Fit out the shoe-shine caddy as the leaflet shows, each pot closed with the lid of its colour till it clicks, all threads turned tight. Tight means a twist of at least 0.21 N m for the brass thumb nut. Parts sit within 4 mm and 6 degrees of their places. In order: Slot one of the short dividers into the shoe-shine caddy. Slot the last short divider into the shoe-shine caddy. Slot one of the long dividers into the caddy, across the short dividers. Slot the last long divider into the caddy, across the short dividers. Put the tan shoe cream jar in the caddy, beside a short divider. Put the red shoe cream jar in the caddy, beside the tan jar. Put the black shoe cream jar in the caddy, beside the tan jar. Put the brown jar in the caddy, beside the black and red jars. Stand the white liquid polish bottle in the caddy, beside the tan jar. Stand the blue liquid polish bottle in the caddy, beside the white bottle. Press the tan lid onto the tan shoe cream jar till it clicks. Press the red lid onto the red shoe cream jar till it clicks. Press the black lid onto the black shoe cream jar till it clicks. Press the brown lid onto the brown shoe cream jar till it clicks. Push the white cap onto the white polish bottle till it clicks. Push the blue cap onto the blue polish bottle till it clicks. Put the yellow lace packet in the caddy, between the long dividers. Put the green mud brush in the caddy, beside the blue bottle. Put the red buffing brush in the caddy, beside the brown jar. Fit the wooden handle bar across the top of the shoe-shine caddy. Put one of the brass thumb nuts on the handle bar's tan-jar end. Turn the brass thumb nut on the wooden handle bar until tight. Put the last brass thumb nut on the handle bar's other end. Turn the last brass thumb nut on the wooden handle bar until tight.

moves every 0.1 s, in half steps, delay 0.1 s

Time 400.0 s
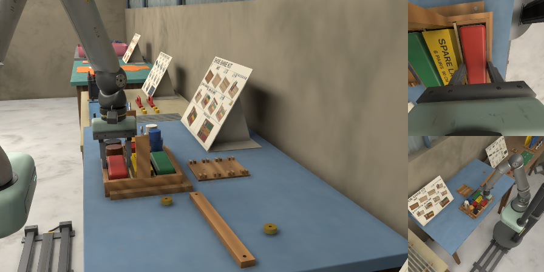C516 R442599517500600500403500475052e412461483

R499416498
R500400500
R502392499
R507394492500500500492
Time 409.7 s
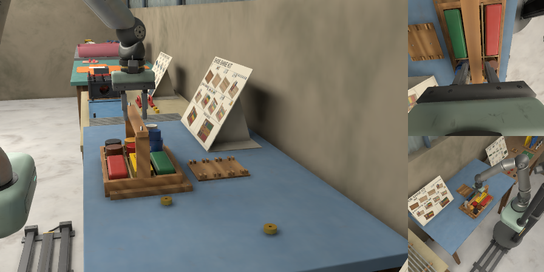C516 R453569533500600500403500474040e402457480

R511456477500472500500
R514476472498466501500
R515494469498464501500
R515504467500464500500
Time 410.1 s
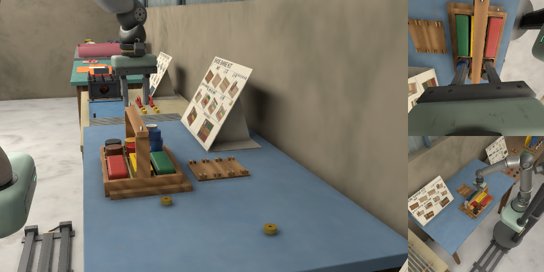C516 R455560528500600500410500457044e398455475

R515504467500464500500
R516504468500464500500
R515504469500464500500
R515502469500464500500
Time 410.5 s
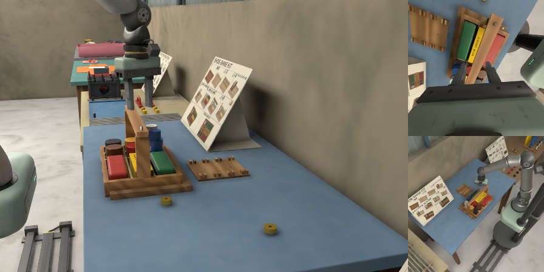C516 R459560521500600500425500433044e397455473

R515502469500464500500
R515504469500464500500
R513504468500464500500
R515504469500464500500
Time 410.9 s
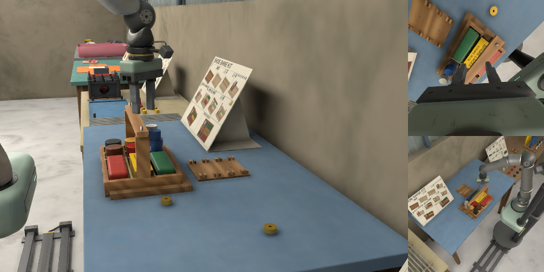C516 R462561514500600500447500415044e397455471

R515504469498464501500
R515502469498464501500
R515502469500464500500
R513504468500464500500
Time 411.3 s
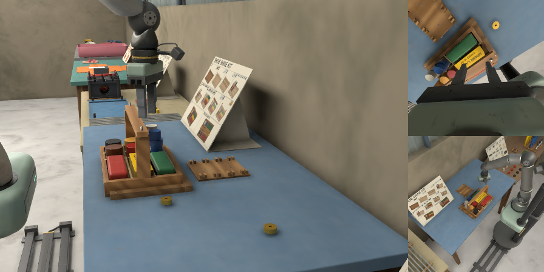C516 R465562507500600500473500404044e398455470

R513504468500464500500
R516504468500466500500
R516502468500464500500
R515502469499464498500
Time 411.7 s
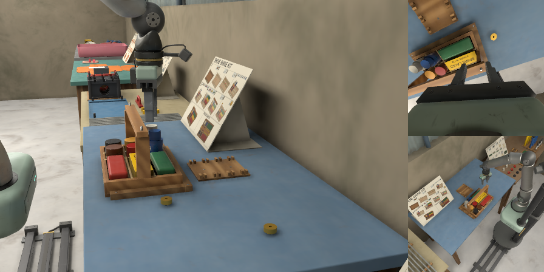C516 R468562500500600500500500400044e399455468

R515504469499464498500
R515504469500464500500
R516504468500464500500
R513502468500464500500
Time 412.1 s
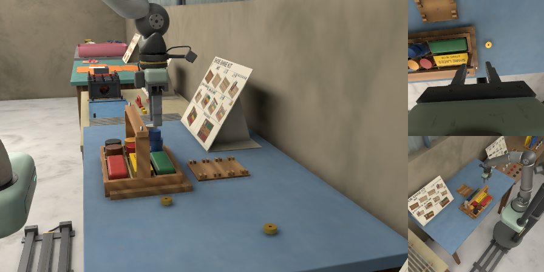C516 R472563493500600500528500404044e401455467

R515502469500464500500
R515506469500464500500
R515514469500464500500
R513540470500468500500
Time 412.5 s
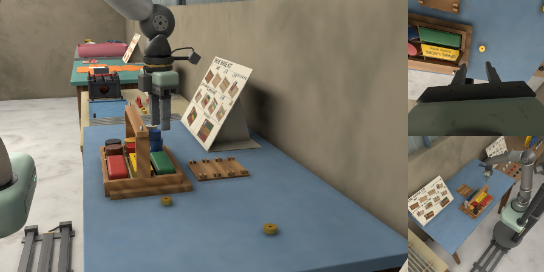C516 R475564486500600500554500416044e402456465

R511570474499472498500
R508592484499482498500e563522491
R502602493500492500500
R502602496
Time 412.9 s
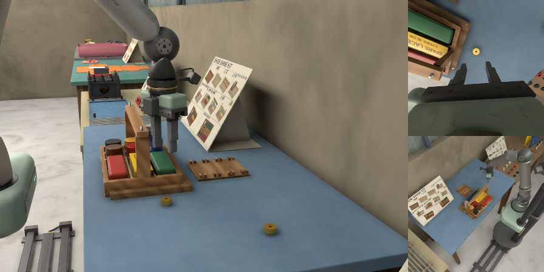C516 R477578481500600500570500428044e412459464

R500594500
R498570501
R500544500
R500524500
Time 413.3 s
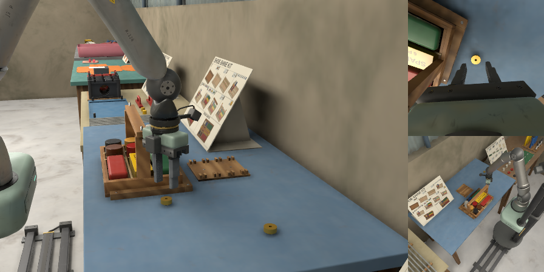C516 R478598481500600500571500429044e427466465

R500514500
hold
hold
hold
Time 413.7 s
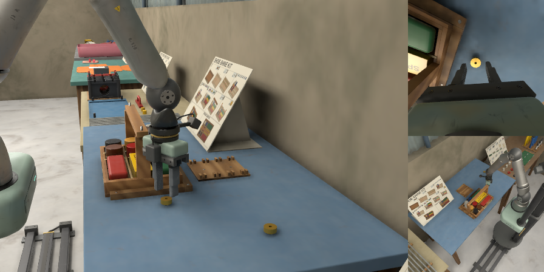C516 R478602481500600500570500429044e430468465

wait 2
R501516502
R501530502
R500530500
R500520500
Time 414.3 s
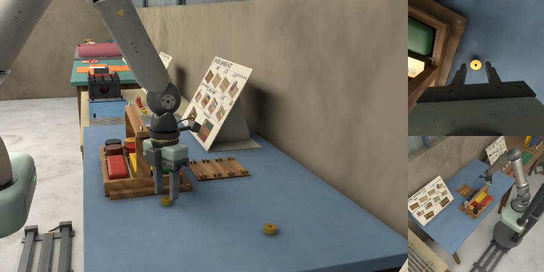C516 R478605481500600500570500429044e432470466

R500512500
R500508500
hold
hold
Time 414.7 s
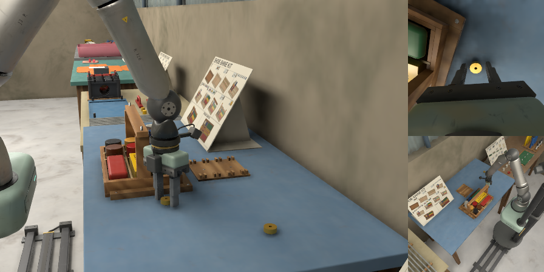C516 R478609481500600500570500429044e435471466

hold
R500500500500500500460
R500500500500500500460
R500500500500500500473
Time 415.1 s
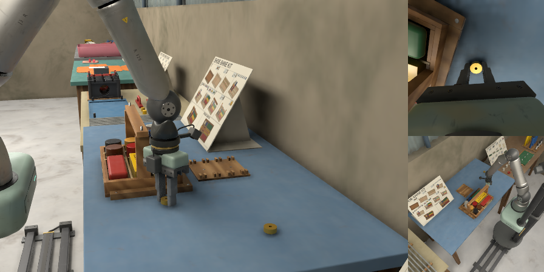C516 R478609481500600500570500429027e435471467

hold
R500486500
R500460500
R500430500
R500408500
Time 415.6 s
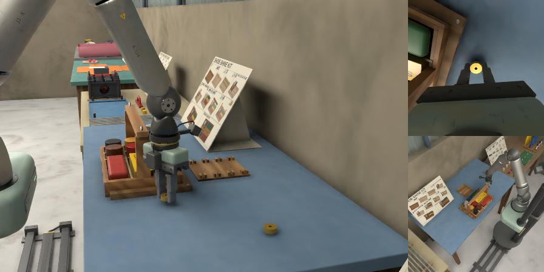C516 R478605481500600500570500429027e432469466

R500398500
R500396500
R500396503500498500500
R498396507500496500500
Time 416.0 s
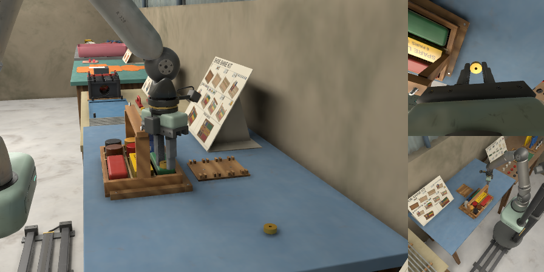C516 R478583481500600500570500429027e416460464

R493404520498490501500
R486420538498478501500
R479444553501470502500
R475472561501466502500
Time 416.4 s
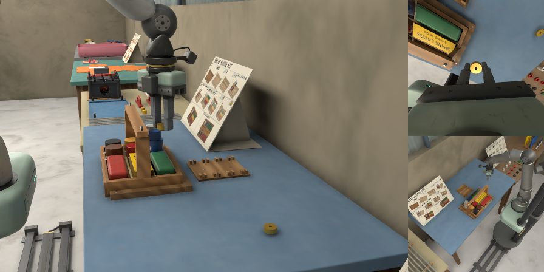C516 R476562485501600499577499436027e402455464

R478492564500464500500
R478500564500464500500
R475500563500466500500
R476500562500466500500
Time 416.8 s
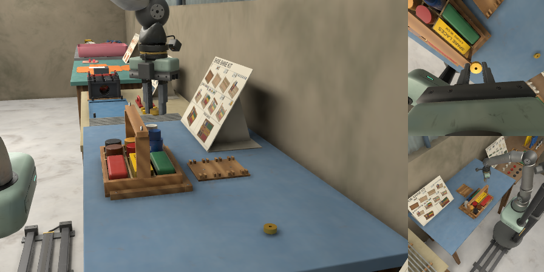C516 R470558499500600500591500459027e399455466

R478500564500464500500
R476500565501464502500
R475500563501464502500
R476500562502464499500
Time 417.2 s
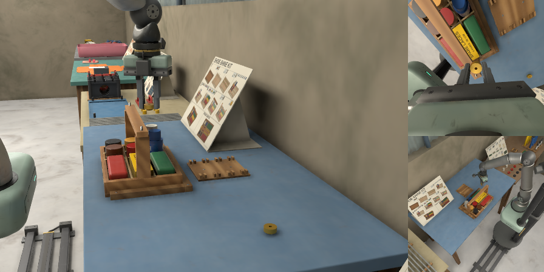C516 R465558513500600500599500485027e400455469

R476500562502464499500
R475500563500466500500
R476500565500466500500
R476500562500464500500
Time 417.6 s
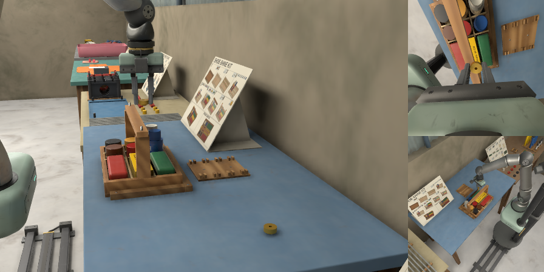C516 R459558527500600500599500513027e402456472

R475500563500464500500
R475500563500466500500
R475500563501466502500
R478500564503464500500
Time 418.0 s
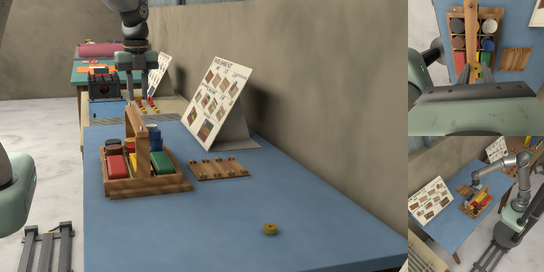C516 R454558542500600500592500539027e407458477

R476500562502464499500
R475500563500464500500
R476500562500466500500
R478500558500468500500
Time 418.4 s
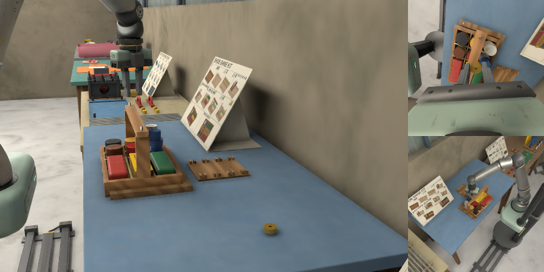C516 R448558556500600500578500563027e412461482

R481500549500472500500
R488500534502480499500
R493500520502488499500
R496498511
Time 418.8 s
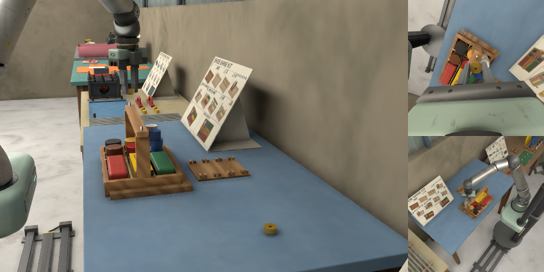C516 R445558566500600500563500578027e416464488

R498500504500498500500
R498500501
hold
hold
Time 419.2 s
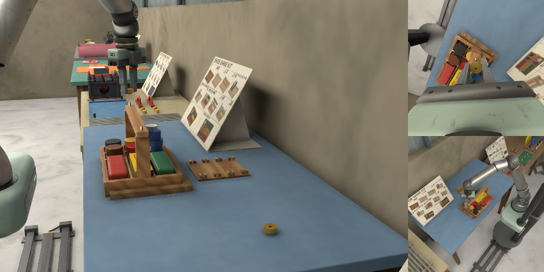C516 R444558568501600501561499579027e416465489

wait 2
R500514500
R500530500498500501500
R500532500
R500526500
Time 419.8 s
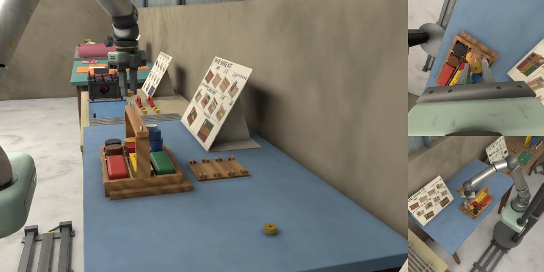C516 R444562568500600500561500579027e417466490

R499520498
R500514500
R500510500
R500508500
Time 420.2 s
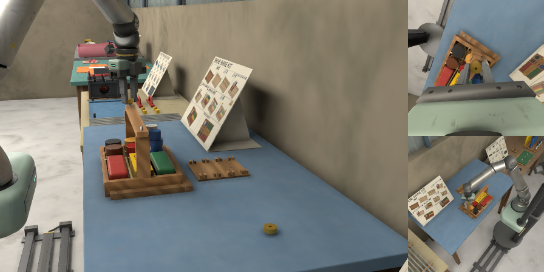C516 R444566568500600500561500579027e419467491

hold
hold
R500504500500526500500
R500504500500556500500
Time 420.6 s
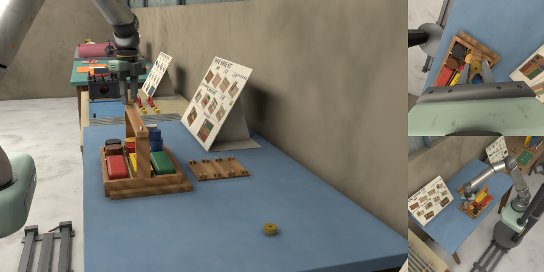C516 R444567568500600500563500578027e419467491

R500504500500580500500
R500504500500596500500
R500504500500602500500
R500504500500604500500
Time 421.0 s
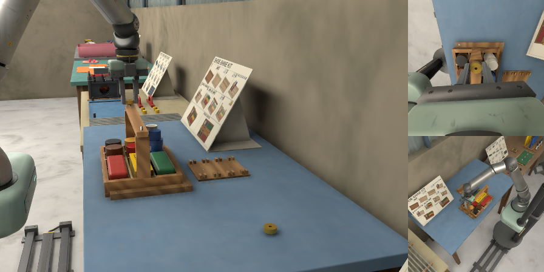C516 R444567568500600500597500525027e415466493

R500504500500604500500
R500504500500604500500
R498504501500606500500
R498504501500604500500
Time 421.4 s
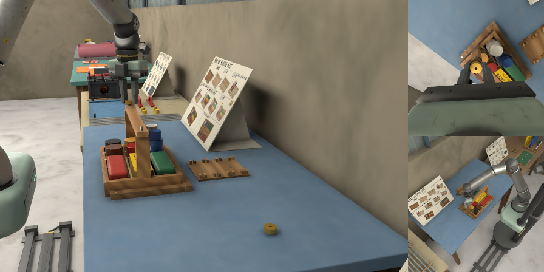C516 R444567568500600500586500449027e411465496

R498504501500604500500
R498504501500604500500
R498504501500604500500
R498504501500606500500
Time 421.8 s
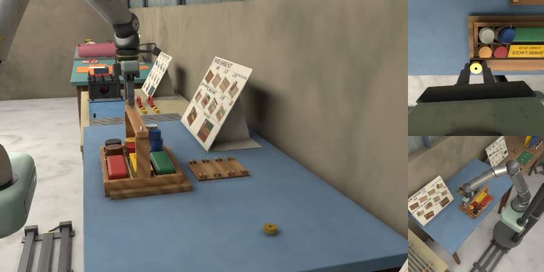C516 R444567568500600500524500403027e407464498

R498504501500604500500
R498504501500604500500
R498504501500604500500
R498504501500604500500
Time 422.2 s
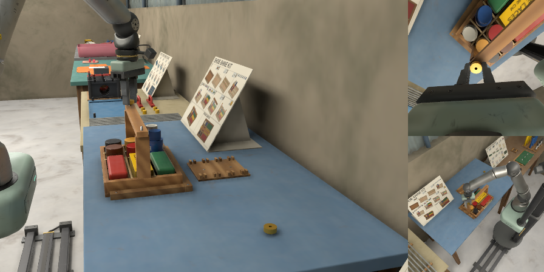C516 R444567568500600500448500415027e403464500

R498504501500604500500
R498504501500602500500
R500502503500588500500
R500502503500566500500
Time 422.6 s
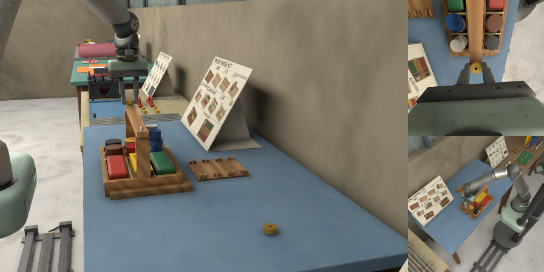C516 R444567568500600500403500475027e399464503

R500502503500538500500
hold
hold
R500504503500500500510
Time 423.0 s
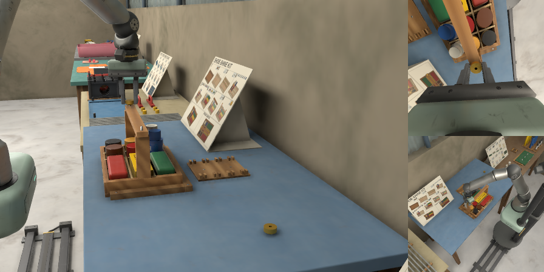C516 R444567568500600500400500498027e398464504

R500504503500500500508
hold
hold
R500498500500496500500
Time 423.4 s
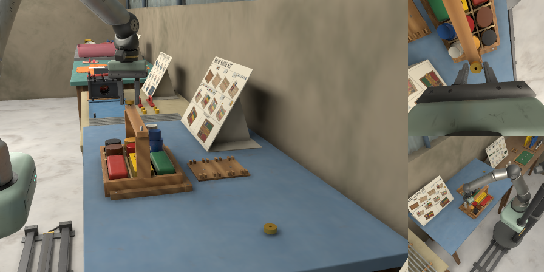C516 R444567568500600500400500498035e398464504

R500498500500474500500
R500500500500446500500
R500500500500420500500
R500500500500404500500
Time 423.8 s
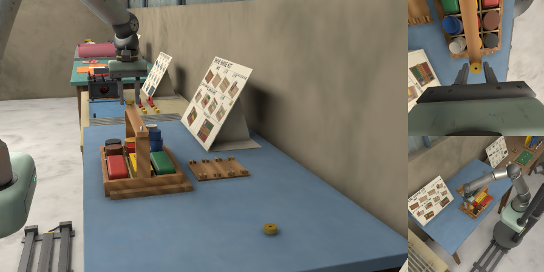C516 R444567568500600499405500469035e399464503

R500500500500398500500
R500500500501394502500
R500500500501394502500
R500500500500396500500
